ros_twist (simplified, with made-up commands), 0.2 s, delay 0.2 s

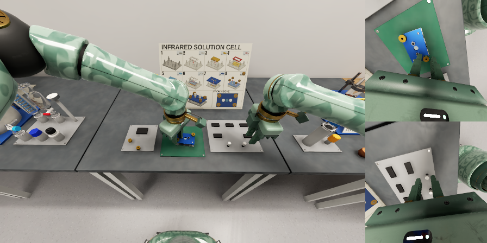R 460 -251 68, 1 0 -100, -100 0 -1, 24. L 470 24 45, 1 -1 -100, -80 60 -1, 22. Base. Head 1 49. Camera 192 1 461, 66 1 -75, 1 -100 0

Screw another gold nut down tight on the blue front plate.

right_twist: {linear: {x: 0.000, y: 0.000, z: 0.000}, angular: {x: 0.00, y: 0.00, z: 0.00}}
right_gripper: {position: 0.024}
left_twist: {linear: {x: 0.000, y: 0.000, z: 0.000}, angular: {x: 0.00, y: 0.00, z: 0.00}}
left_gripper: {position: 0.009}
cmd_vel: {linear: {x: 0.000, y: 0.000}, angular: {z: 0.00}}
head: {pan: 0.00, tilt: 0.00}
